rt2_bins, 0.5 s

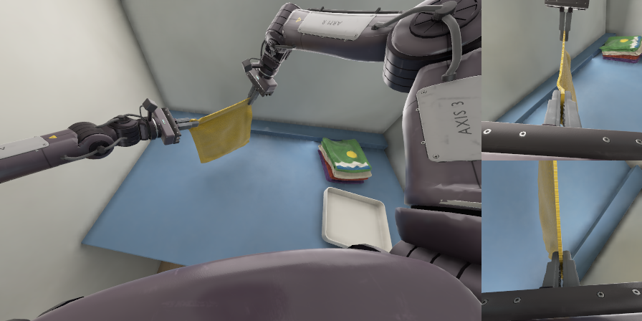R 686 -137 316, 16 34 -93, 88 38 29, 3. L 596 82 309, 46 -82 -34, -88 -36 -30, 3. Base. Camera 130 -11 689, 58 -9 -81, -16 -99 0

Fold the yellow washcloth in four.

0 122 123 96 138 103 126 246 122 124 98 139 106 128 245 128 128 128
